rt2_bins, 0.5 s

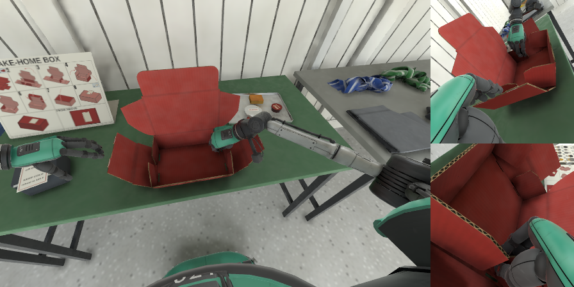R 504 -121 38, 35 -2 -94, 9 100 1, 0, tips 11 41 124, 18 54 125, 1 52 124, -10 43 56, -22 42 51. L 443 302 138, 13 -36 -92, -31 87 -38, 96, tips 15 10 124, 21 -103 125, 4 -105 125, -13 -105 122, -28 -101 104. Base. Head -11 46. Camera 111 -15 560, 63 -14 -77, -20 -98 2

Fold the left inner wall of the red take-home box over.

0 128 128 128 128 128 128 255 127 127 128 128 128 128 128 128 128 128 128 128 128 128 128 122 99 99 133 139 144 0 128 128 128 128 128 128 128 128 128 128 128 128 128 128 128 128 128 128 128 128
